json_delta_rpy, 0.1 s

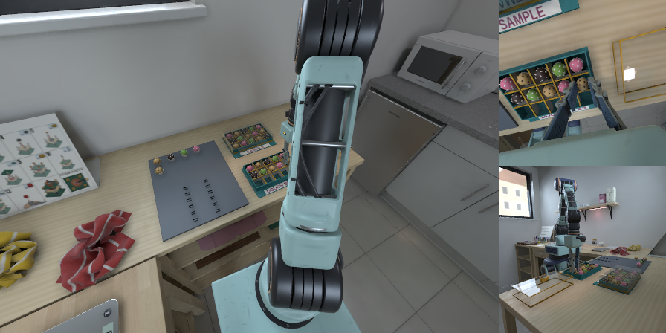R 450 -250 52, 0 -2 -100, 11 -99 2, 27. Base. Camera -7 107 626, 62 -23 -75, -35 -93 0

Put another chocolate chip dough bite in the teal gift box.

{"arm": {"grip": 0.25}}
